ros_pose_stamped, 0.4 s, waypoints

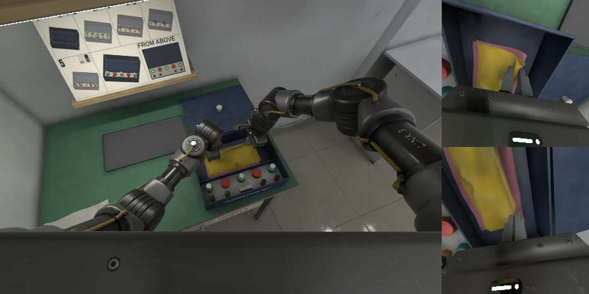R 581 -121 56, 12 15 -98, 94 31 16, 2. L 528 43 56, 18 2 -98, 93 31 17, 11. Base. Head 0 60. Camera 117 0 820, 50 0 -87, 0 -100 0
right_pose: {position: {x: 0.5815, y: -0.1205, z: 0.0560}, orientation: {x: 0.580, y: 0.808, z: 0.097, w: 0.007}}
right_gripper: {position: 0.0021}
left_pose: {position: {x: 0.5278, y: 0.0427, z: 0.0558}, orientation: {x: 0.584, y: 0.807, z: 0.060, w: 0.065}}
left_gripper: {position: 0.0105}
base: {forward: 0.0000, left: 0.0000, turn_left: 0.000}
head: {pan: 0.001, tilt: 1.046}

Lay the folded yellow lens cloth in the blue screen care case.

right_pose: {position: {x: 0.6041, y: -0.1124, z: 0.0336}, orientation: {x: 0.581, y: 0.809, z: 0.095, w: 0.003}}
right_gripper: {position: 0.0000}
left_pose: {position: {x: 0.5510, y: 0.0513, z: 0.0343}, orientation: {x: 0.584, y: 0.808, z: 0.054, w: 0.062}}
left_gripper: {position: 0.0051}
head: {pan: 0.003, tilt: 1.046}
